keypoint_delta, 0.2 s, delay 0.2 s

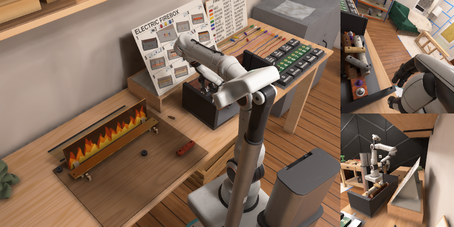R 192 972 1187, -2 100 3, 99 3 -14, 37, tips 21 37 176, 34 95 178, 9 95 178, -14 57 94, -31 56 84. Base. Camera 1199, 0 68 73, 100 0 0

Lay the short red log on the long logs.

R448511428497499515497501481t500499500m500500500r500500500l500500499 B500500500
